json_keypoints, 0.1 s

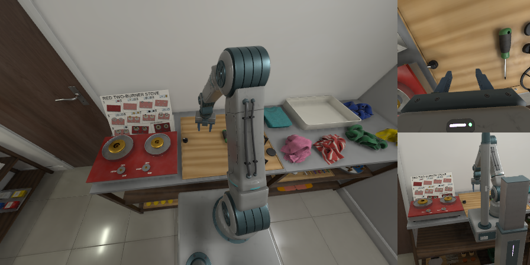R 526 61 136, 0 1 -100, -18 -98 -1, 57. Base. Camera -1 143 759, 63 -6 -78, -9 -100 0
{"arm": {"points": [526.2, 59.3, 256.3, 533.1, 98.6, 136.8, 519.4, 23.0, 135.9]}, "base": [0.0, 0.0, 0.000]}

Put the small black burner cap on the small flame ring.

{"arm": {"points": [539.5, -6.1, 250.1, 551.0, 31.4, 130.4, 528.2, -42.0, 129.8]}}
